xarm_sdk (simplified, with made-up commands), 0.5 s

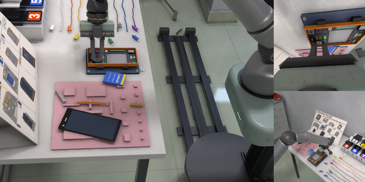R 607 -97 36, 0 42 -91, -100 0 0, 16. Camera 645 898 918, -13 -68 -72, -99 10 8
arm.set_servo_cartesian([607.4, -96.9, 36.3, -179.8, 24.9, -90.0])
arm.set_gripper_position(127)

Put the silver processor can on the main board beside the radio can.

arm.set_servo_cartesian([607.6, -97.0, 31.5, -180.3, 25.1, -90.2])
arm.set_gripper_position(173)
